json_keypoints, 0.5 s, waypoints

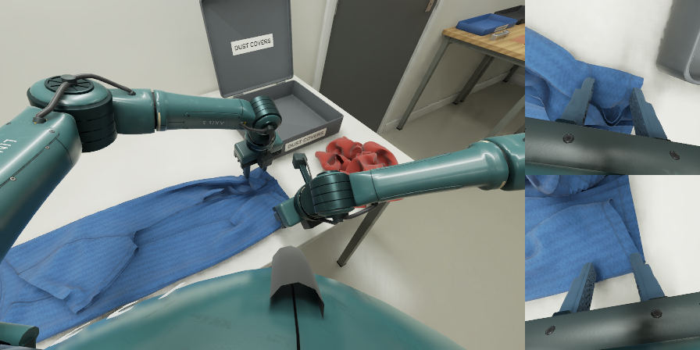R 414 -22 842, 39 27 -88, 58 -82 0, 44. L 543 73 839, 17 13 -98, 58 -82 -1, 44. Base. Head 6 49. Camera 107 8 1319, 66 7 -75, 10 -99 0
{"right": {"points": [367.8, -54.4, 947.9, 395.6, 4.0, 841.9, 432.4, -48.0, 842.1]}, "left": {"points": [523.1, 57.8, 956.3, 561.8, 46.7, 838.7, 524.5, 99.3, 839.1]}, "base": [0.0, 0.0, 0.000], "head": [0.102, 0.850]}

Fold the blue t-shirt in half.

{"right": {"points": [373.0, -52.0, 934.6, 400.7, 6.5, 828.7, 437.6, -45.4, 828.8]}, "left": {"points": [523.8, 56.7, 941.0, 563.5, 45.3, 823.8, 526.7, 98.2, 823.9]}, "base": [0.1, 0.1, 0.000]}
